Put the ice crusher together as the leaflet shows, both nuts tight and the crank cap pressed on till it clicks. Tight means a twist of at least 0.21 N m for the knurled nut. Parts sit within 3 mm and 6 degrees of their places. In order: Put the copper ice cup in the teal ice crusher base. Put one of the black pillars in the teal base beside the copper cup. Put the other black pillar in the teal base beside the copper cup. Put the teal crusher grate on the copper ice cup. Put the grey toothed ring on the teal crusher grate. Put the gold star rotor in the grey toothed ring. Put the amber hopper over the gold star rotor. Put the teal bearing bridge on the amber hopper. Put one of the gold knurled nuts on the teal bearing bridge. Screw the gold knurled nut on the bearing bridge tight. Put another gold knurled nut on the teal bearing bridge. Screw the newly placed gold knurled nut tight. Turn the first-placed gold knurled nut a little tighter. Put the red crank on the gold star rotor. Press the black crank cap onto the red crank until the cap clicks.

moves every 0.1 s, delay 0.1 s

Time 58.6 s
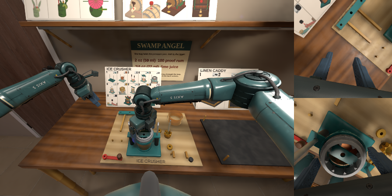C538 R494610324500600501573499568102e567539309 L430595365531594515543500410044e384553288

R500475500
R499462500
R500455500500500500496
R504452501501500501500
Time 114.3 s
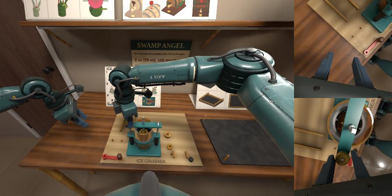C538 R479592324501600501544501410034e552526309 L429595330531594517547500412041e367548261

R500500500500448500500
R500500500500446500500
R500500500500445500500
R500500500500445501500
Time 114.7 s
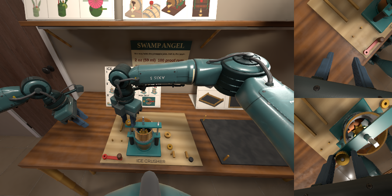C538 R478591324501600501591499458034e552528309 L429595330531594517547500412041e367548261

R500500501500446501500
R500500500500446500500
R500501500500446500500
R500500500500446500500
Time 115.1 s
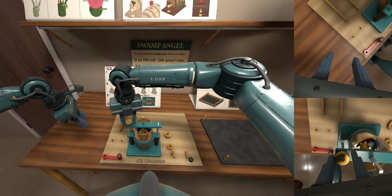C538 R478591324501600501593499536034e553531310 L429595330531594517547500412041e367548261

R500500500500446501500
R500500500500445501500
R500500500500446500500e500500500
R500500500500445500500
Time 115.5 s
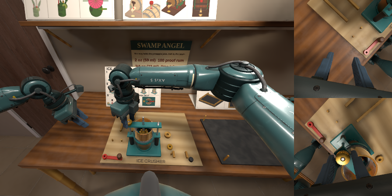C538 R478592324501600501540499591034e553533310 L429595330531594517547500412041e367548261

R500500500500445500500
R500501500500446501500
R500500500500446501500
R500500500500446500500
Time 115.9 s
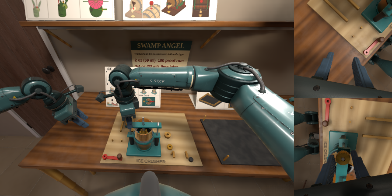C538 R478592324501600501463499593034e553534310 L429595330531594517547500412041e367548261

R500500500500446500500
R500500500500445500500
R500500500500445501500
R500500500500446501500
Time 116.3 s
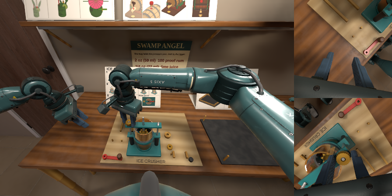C538 R478592324501600501408501538034e553536310 L429595330531594517547500412041e367548261

R501500500500445500500
R501500500500445500500
R500500500500446500500
R500500500500449500500
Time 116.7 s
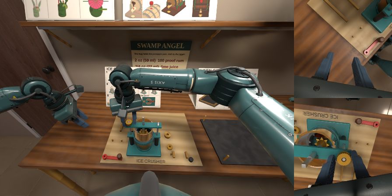C538 R479592324501600501408501461034e553537310 L429595330531594517547500412041e367548261

R500500500500467500500
hold
hold
R500500500500500500466
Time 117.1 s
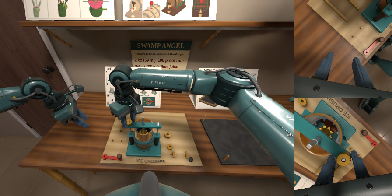C538 R479592324501600501437501422034e553538310 L429595330531594517547500412041e367548261

hold
hold
hold
R500500500500504500500
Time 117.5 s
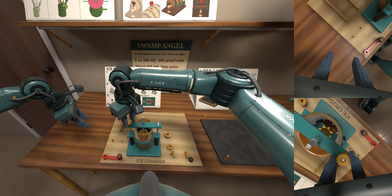C538 R478592324501600501437501422027e553538310 L429595330531594517547500412041e367548261

R500500500500522500500
R500500500500541500500
R500500501500551500500
R500500501500552499500
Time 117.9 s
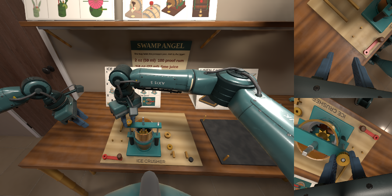C538 R478592324501600501417501445027e553538310 L429595330531594517547500412041e367548261

R500500501500553499500e500493499
R501500501500553499500
R501500501500553499500
R501500501500553499500
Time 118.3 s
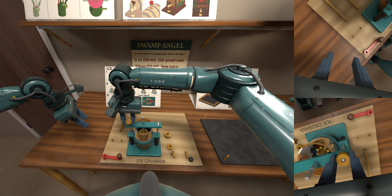C538 R478591324501600501402500517027e553535310 L429594330531594517547500412041e367548261

R501500501500553499500
R501500501500553499500
R502500501500553499500
R502500501500553499500
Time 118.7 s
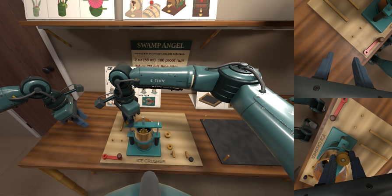C538 R478591324500600501442499581027e553534310 L429594330531594517547500412041e367548261

R502500501499553499500
R502500500499553499500
R502500500499553499500
R502500500499553499500
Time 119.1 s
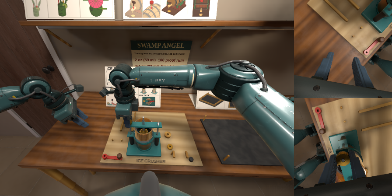C538 R478591324500600501515499599027e553533310 L429594330531594517547500412041e367548261

R502500500499553499500
R502500500499553499500
R502500499499553499500
R502500499500553499500
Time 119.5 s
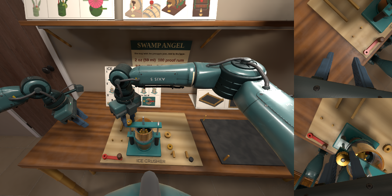C538 R478591324500600501580499561027e553531310 L429594330531594517547500412041e367548261

R501500499500553499500
R501500499499553499500
R501500499499553499500
R501500499499549499500
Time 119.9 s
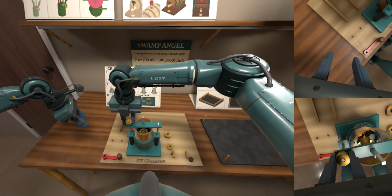C538 R478592324500600501599500488027e553529309 L429594330531594517547500412041e367548261

R501500499500531499500
R500500499500512499500
hold
hold
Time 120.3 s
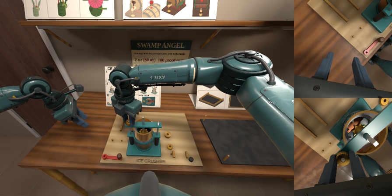C538 R479592324501600502583500444027e552527309 L429594330531594517547500412041e367548261

R500500499499500500514
hold
hold
hold
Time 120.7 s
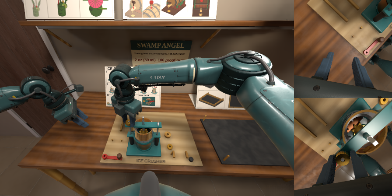C538 R478592324501600501582500443036e552527309 L429594330531594517547500412041e367548261

R500500500500496500500
R500500500500477500500
R500500500500457500500
R499500501500446500500
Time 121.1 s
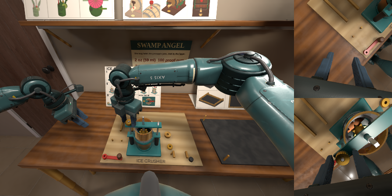C538 R478592324501600501589500455041e552528309 L429594330531594517547500412041e367548261

R499500500500448500500
R500500500500467500500
R500500500500487501500
hold
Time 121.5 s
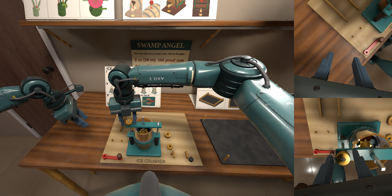C538 R478592324501600501598498520041e552530309 L429594330531594517547500412041e367548261

hold
R500486500
R500472500
R500461500
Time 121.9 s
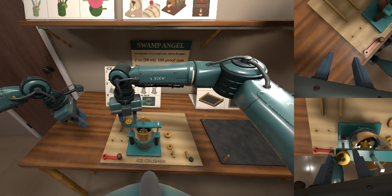C538 R478590324501600500598499522041e552529309 L429594330531594517547500412041e367548261

R502459499500499500500
R512468499500496500500
R524483498500493500500
R536498497500489500500
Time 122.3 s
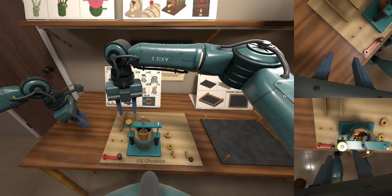C538 R480574324501600501597499524041e555522308 L429594330531594517547500412041e368548261

R543509496500486500500
R549516496500485500500
R552518496500484500503
R554518495500483499500
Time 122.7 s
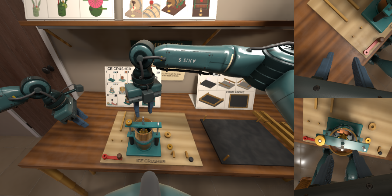C538 R497576323500600501591499542041e572524306 L429594330531594517547500412041e367548261

R552518496500484499500
R548520496500485500500
R541523496500487500500
R528533497500492500500
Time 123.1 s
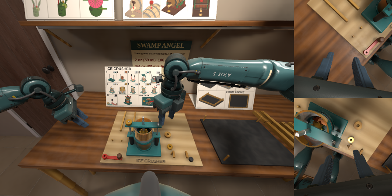C538 R519584321500600501578499562044e593530300 L429594330531594517547500412041e367548261

R514543499500496499500e512517495
R505551500
R501554501
R501556500
